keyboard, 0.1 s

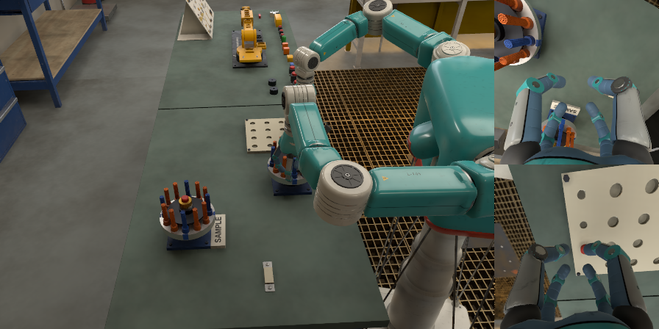R 186 805 1304, 1 100 -1, -66 1 75, 31, tips 0 -22 123, 22 0 123, 0 22 123, -22 0 123. L 107 699 854, -1 100 0, 93 1 -37, 45, tips 0 29 123, 29 0 123, 0 -29 123, -29 0 123. Base. Camera 890, -1 62 78, 100 2 0

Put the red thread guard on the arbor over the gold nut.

R> a4 f8 w4 q1 L> a2 s23 q3
